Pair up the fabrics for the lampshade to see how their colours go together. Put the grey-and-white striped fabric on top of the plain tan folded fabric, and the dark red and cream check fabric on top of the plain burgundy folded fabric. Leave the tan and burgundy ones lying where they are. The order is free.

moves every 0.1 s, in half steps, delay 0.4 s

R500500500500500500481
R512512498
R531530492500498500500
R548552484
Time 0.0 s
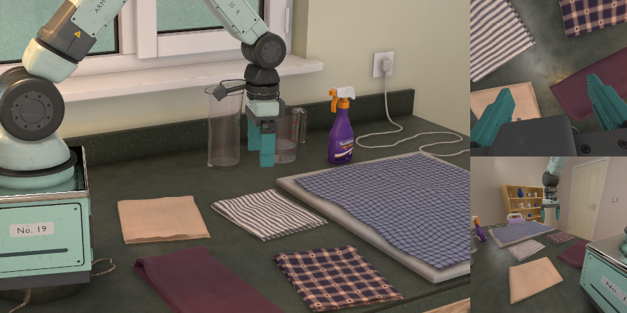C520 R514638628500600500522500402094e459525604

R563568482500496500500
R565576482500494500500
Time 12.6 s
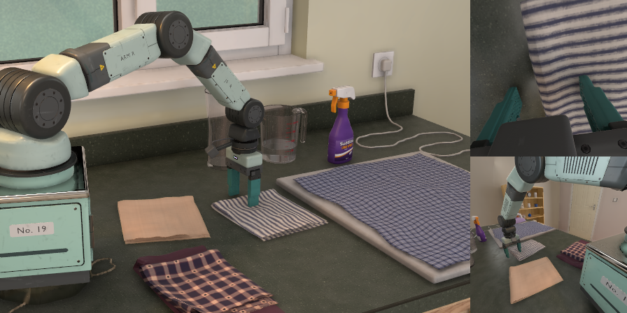C520 R507691694501600500556499417075e461578653

R494514503504498502460
R494514501503500504460
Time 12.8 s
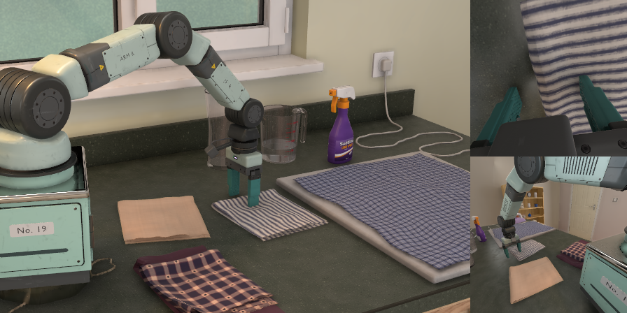C520 R507691694501600499556498417075e461579653

R494516501503500504490
R494516499502500502490
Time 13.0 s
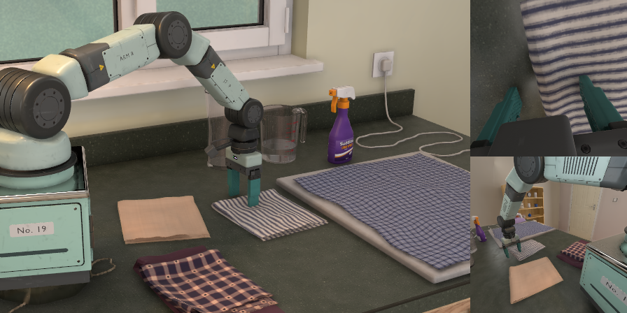C520 R507691694502600499556498417070e461579653

R494516499502500502491
R497516496500500502490
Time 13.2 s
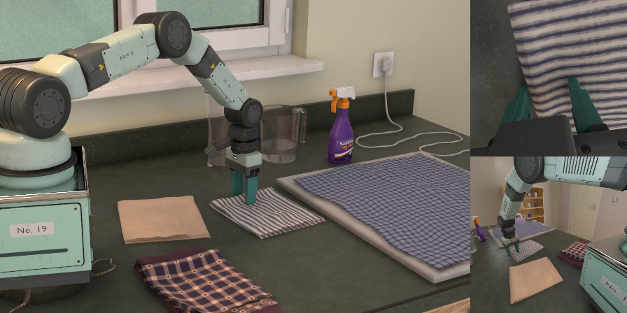C520 R507691695502600499557498418035e461579653

R497516494500500502471
hold
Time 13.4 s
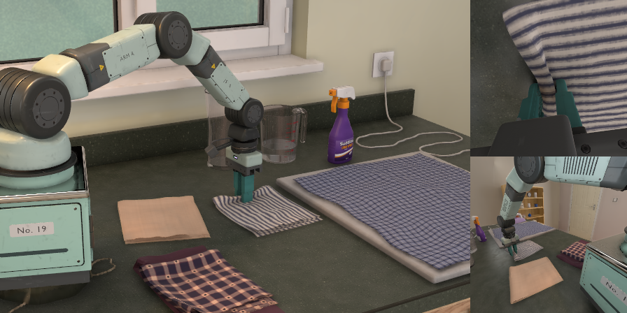C520 R507691695501600500557499418021e461579653

hold
R494512497
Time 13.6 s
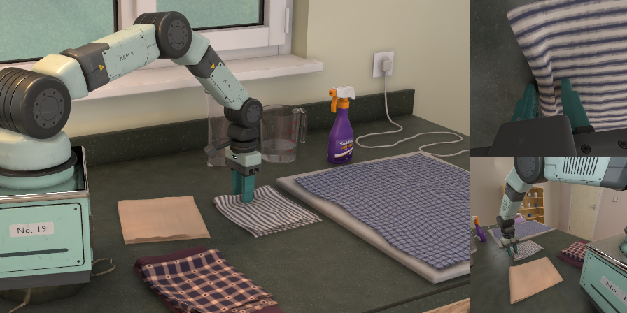C520 R506691695501600500557499418029e461579653

R497490494502500502500
R498460488
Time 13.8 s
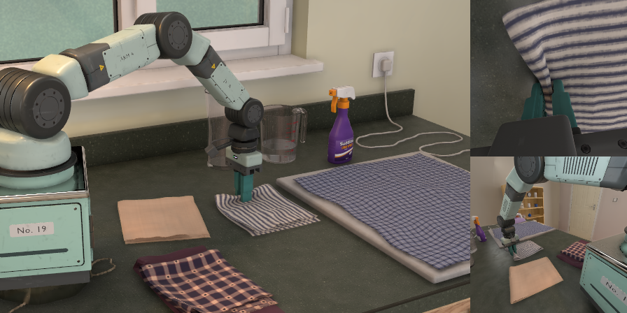C520 R507691695501600500557499418018e461579653

R499428478502498502500
R498410468
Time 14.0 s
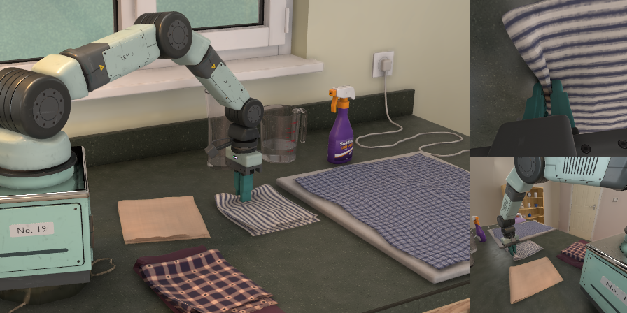C520 R507691695501600500557499418011e461578653

R497402459
R495406457
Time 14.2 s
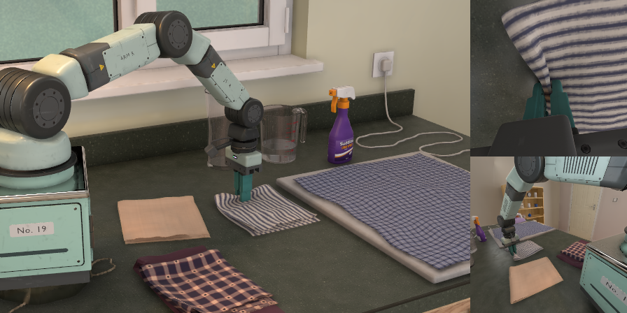C520 R506689694500600500557500418010e461574652

R494406455500502500500
R492406453500506500500
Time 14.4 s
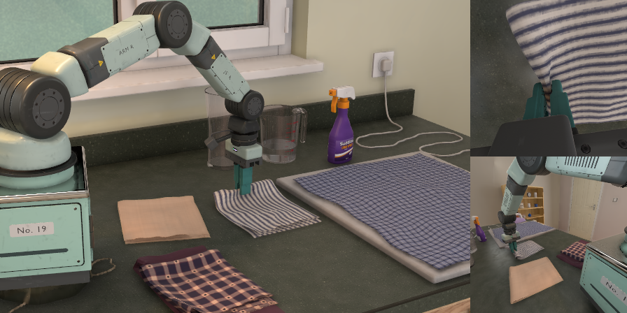C520 R506680691500600501557501418010e461565648

R484414448500510500500
R475420440498512502500
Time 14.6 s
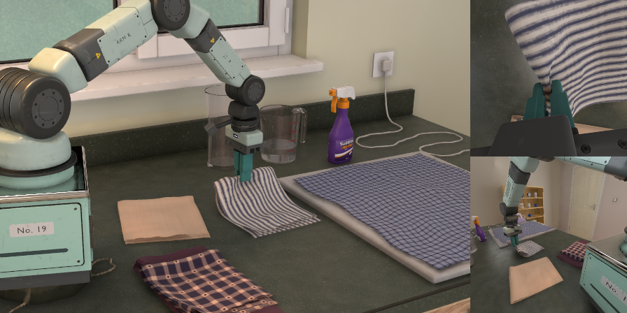C520 R506672688500600501557501418010e460560647

R464428435498514502500
R454440430500514500500
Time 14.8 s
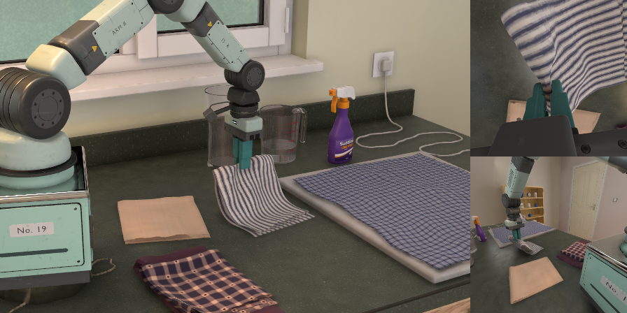C520 R505662683500600501557501418010e458551642

R444452429500516500500
R441462426498516502500
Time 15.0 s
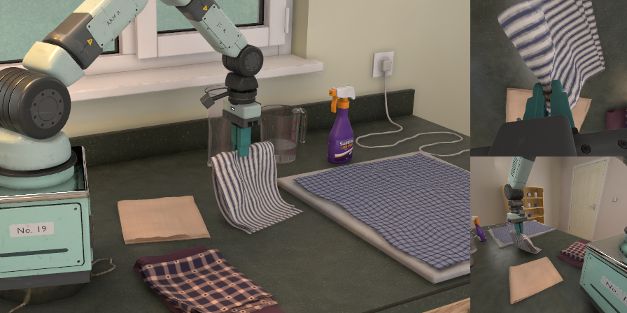C520 R503651676500600502553501415010e453538635

R436472428498516502500
R431480427500516500500
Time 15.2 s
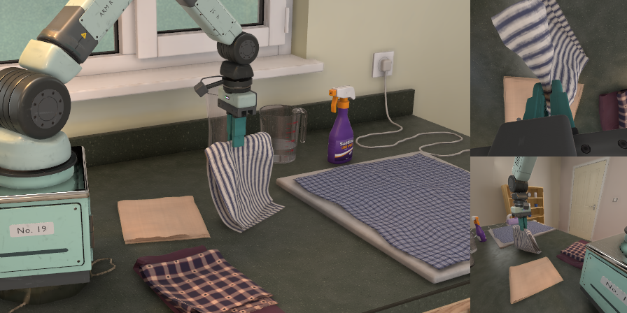C520 R499643669500600501548501412010e448530629

R427486424500516500500
R429492427498514502500
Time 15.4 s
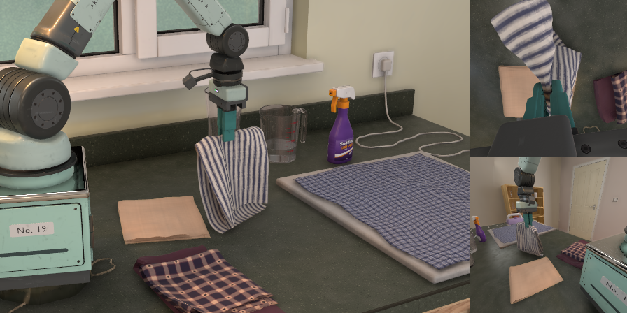C520 R494639663500600502544502410010e445526626

R430494431498514502500
R434494433500512500500
